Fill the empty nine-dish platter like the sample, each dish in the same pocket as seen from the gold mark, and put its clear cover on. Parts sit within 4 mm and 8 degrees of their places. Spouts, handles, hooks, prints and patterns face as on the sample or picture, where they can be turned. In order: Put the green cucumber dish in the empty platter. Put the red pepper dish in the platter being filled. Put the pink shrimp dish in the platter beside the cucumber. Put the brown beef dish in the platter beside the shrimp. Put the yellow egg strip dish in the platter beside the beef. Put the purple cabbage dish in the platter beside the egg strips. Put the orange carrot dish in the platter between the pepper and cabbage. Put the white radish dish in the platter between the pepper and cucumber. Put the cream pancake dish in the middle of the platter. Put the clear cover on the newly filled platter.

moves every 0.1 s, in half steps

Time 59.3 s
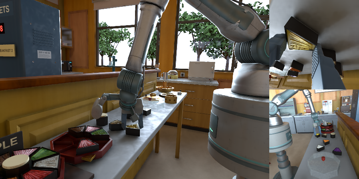C509 R493572426493586551401500486058e532428397

hold
R502498502500500500496
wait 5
R502482500
R502466500500496500500
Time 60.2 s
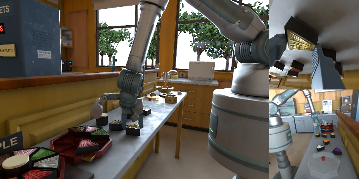C509 R493571426493585551401500486057e532427397

R500444498500486500500
R496430496500476500500
R490436495500470500500
R485454491500466500500
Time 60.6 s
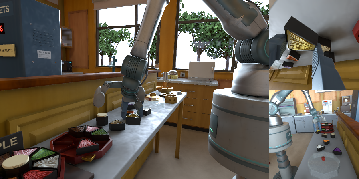C509 R492559425485586550404500471057e540416397

R479476487500462500500
R477490485500462502500
R475496484500462502500
R475496482500462500500
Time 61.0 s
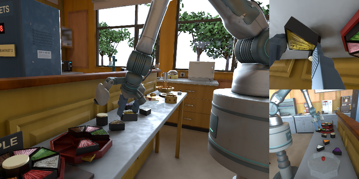C509 R487556422471585544416500445057e543413398

R475496482500462500500
R473498482500462500500
R473498482500462500500
R475498482500462502500
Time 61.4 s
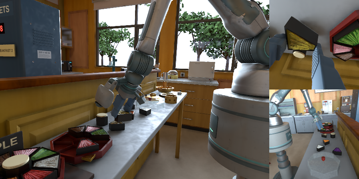C509 R481556418462585536432501426057e543413399

R477496481500462502500
R477496481498460500500
R475496482500460500500
R475496482500462500500
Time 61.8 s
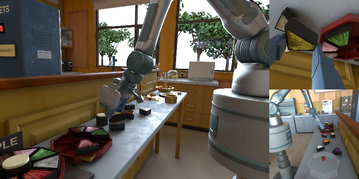C509 R475556413453585521460500409057e543413402

R475498480500462500500
R475496482500462500500
R477496481500462500500
R477496479498462500500
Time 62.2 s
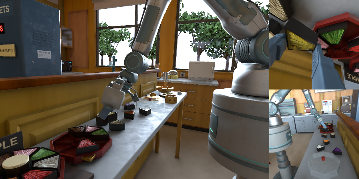C509 R470556410449585509483501401057e542414405

R477496479498464502500
R481498481500466500500
R483498483500466500500
R483496485500468500500
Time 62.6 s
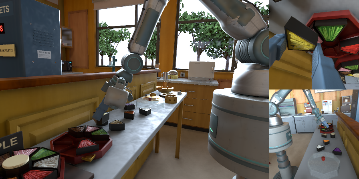C509 R465556405448586496509500400057e540416408

R483496485500468502500
R483496483500468500500
R483498481500468500500
R483498481500466500500
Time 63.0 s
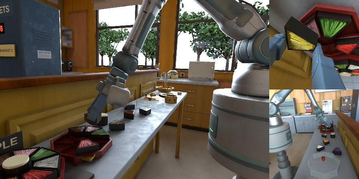C509 R460556401451585482534500406057e538418410

R481498481500462500500
R481496481500462500500
R481498481500462500500
R481498479500462502500
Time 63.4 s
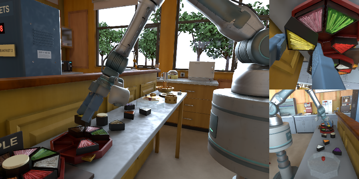C509 R455556397458585469559500419057e536422413

R481498481500460502500
R481496481500460500500
R483496483500462500500
R483498483500464500500
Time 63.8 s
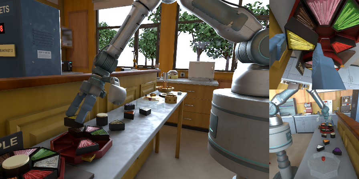C509 R450556393469585459579500439057e532427414

R485498485500462502500
R487496487500462502500
R493498490500464500500
R496502494500468500500
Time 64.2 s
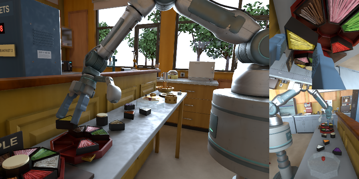C509 R447556390481585452593500463057e528434415

R500508496500480502500
R502510498500490502500
R502504500
R502500502
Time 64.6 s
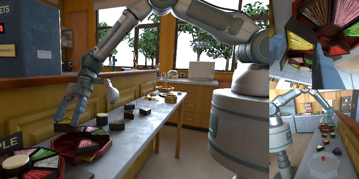C509 R447558389486585450596500473057e526438415

hold
hold
R500504502
R498512502500502500500
